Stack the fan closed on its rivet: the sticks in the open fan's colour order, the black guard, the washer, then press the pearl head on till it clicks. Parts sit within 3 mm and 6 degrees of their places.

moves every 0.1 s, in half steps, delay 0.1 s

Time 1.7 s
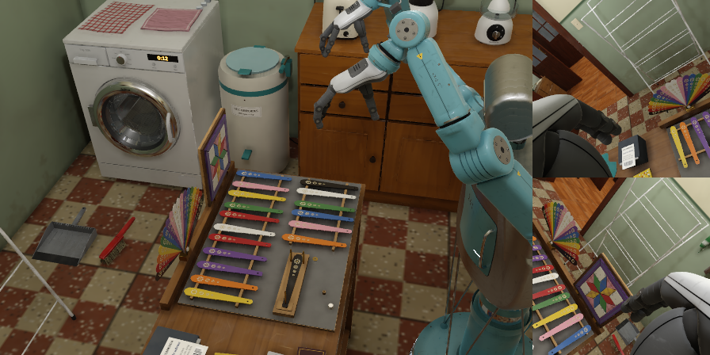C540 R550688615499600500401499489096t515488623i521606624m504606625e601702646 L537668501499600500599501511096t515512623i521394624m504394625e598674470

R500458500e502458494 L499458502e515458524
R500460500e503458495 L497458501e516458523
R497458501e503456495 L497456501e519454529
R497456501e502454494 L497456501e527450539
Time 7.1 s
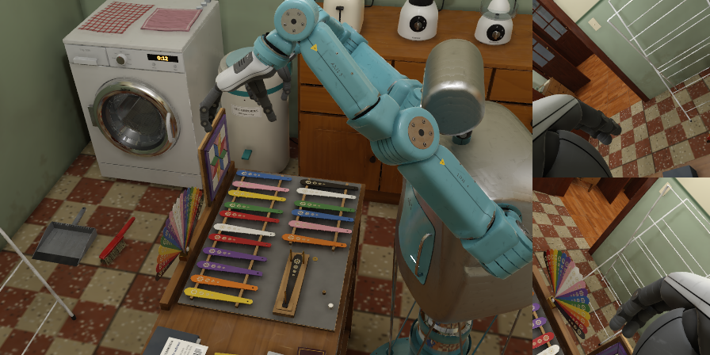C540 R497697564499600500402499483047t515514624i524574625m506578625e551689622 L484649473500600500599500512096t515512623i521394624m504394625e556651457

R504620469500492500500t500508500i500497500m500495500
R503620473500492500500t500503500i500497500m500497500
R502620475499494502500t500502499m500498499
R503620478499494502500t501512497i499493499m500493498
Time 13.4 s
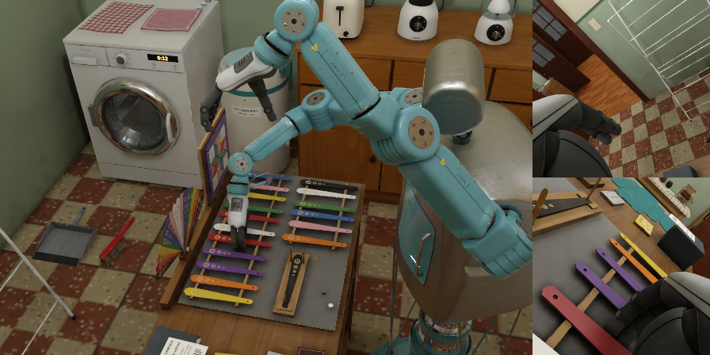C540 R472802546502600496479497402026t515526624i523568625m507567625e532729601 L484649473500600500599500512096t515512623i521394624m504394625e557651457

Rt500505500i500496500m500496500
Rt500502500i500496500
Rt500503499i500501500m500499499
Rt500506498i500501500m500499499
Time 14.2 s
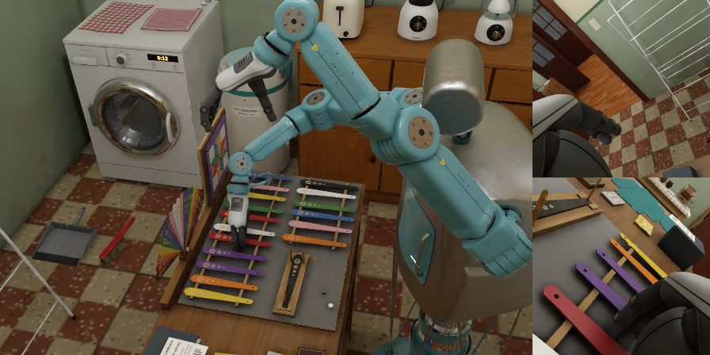C540 R472801546502600496479497402019t515530624i524564625m507563625e533728601 L484649473500600500599500512096t515512623i521394624m504394625e557651457

R505418496
R519414479502510501500
R537422458502524501500
R546450449502538501500
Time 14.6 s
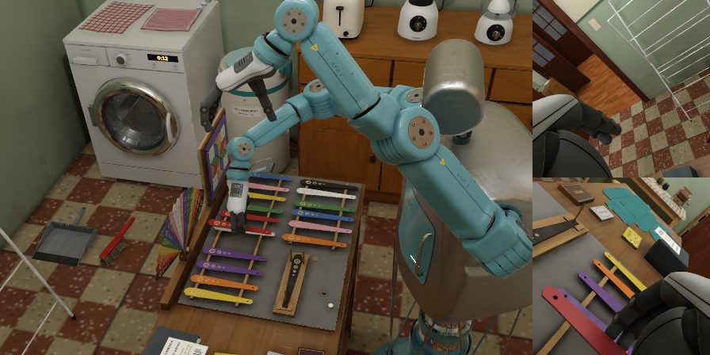C540 R474786544501600497476497403018t515530624i524563625m507562625e534721606 L484649473500600500599500512096t515512623i521394624m504394625e557651457

R542480451500546500500
R540496454500550500500
R537500458500554500500
R534500460500556500500
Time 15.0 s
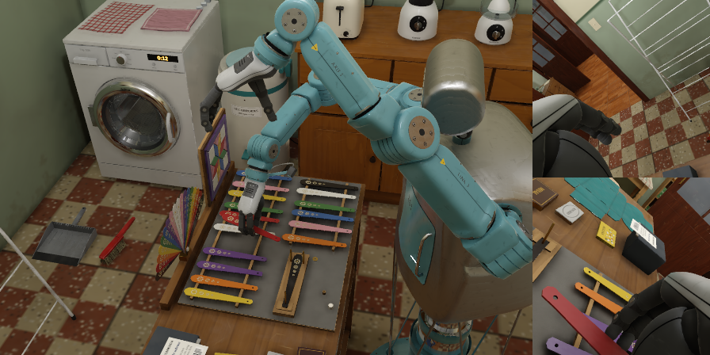C540 R482780534499600498448498414018t515530624i524563625m507562625e537714611 L484649473500600500599500512096t515512623i521394624m504394625e557651457

R534500460500560500500
R533500457502564501500
R534500455501568503500
R535498454501570503500
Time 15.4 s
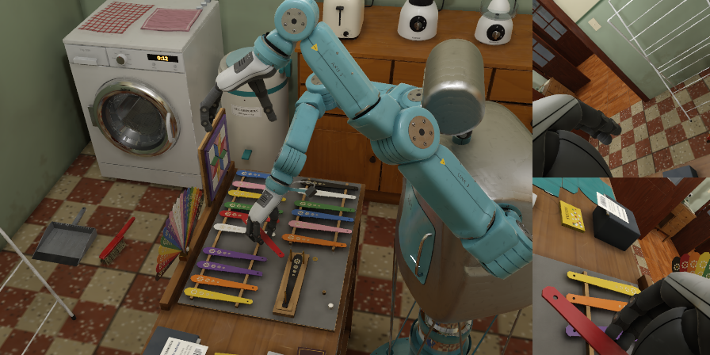C540 R490780525498600500418499443018t515530624i524563625m507562625e534718608 L484649473500600500599500512096t515512623i521394624m504394625e557651457

R538498453502568504500
R539500451503568502500e456534397
R544502448502566501500e460534383
R546502444503562502500
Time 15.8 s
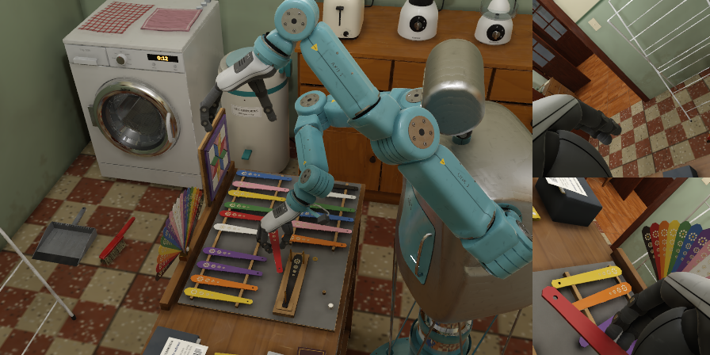C540 R498779515497600502401497489018t515530624i524563625m507562625e526726591 L484649473500600500599500512096t515512623i521394624m504394625e556651457

R541504453503544502500
R528510468502522501500e491514437
R515510484e494494470
R506506494501502498500e493486486
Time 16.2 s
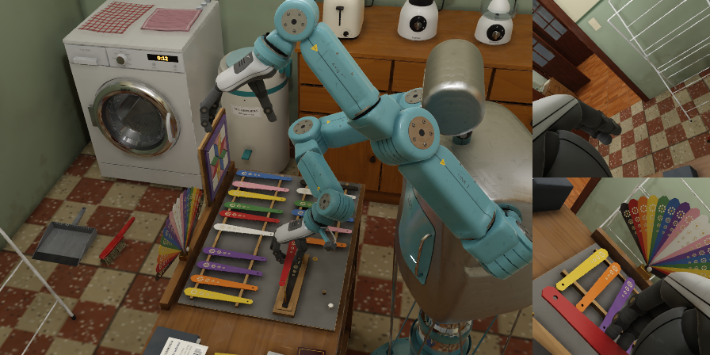C540 R506780506496600504402496521018t515530624i524563625m507562625e522732571 L484649473500600500599500512096t515512623i521394624m504394625e557651457

Re496490495
R500500500
R500500500
hold
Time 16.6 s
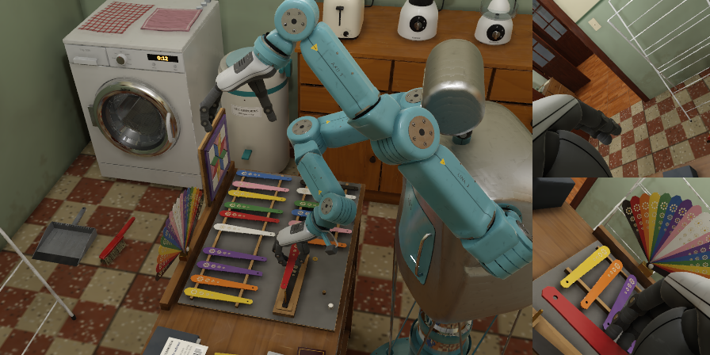C540 R507781505497600504402496522018t515530624i524563625m507562625e521730569 L484649473500600500599500512096t515512623i521394624m504394625e557651457

hold
R500512500500496500500
R500524500500492500500
R500526500
R498518499
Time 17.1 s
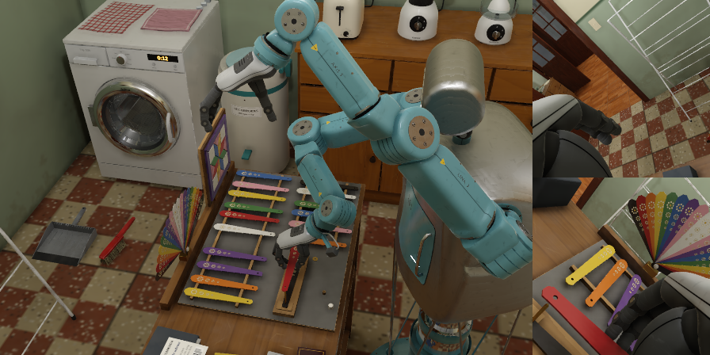C540 R507784505497600504402496518018t515530624i524563625m507562625e521731570 L484649473500600500599500512096t515512623i521394624m504394625e557651457

R499512497
R501508498
hold
hold
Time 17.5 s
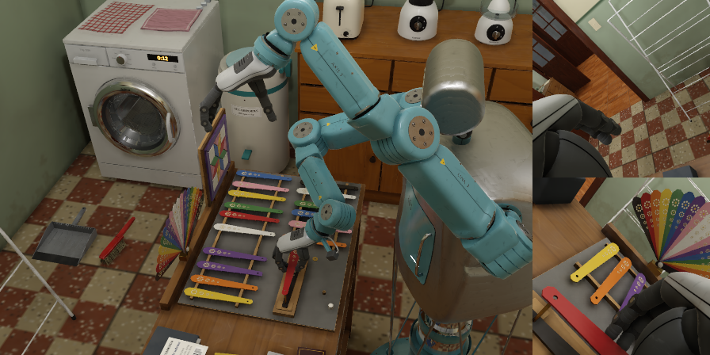C540 R507787504497600504402496518018t515530624i524563625m507562625e522733570 L484649473500600500599500512096t515512623i521394624m504394625e557651457

hold
R499500502
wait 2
R500498500
hold
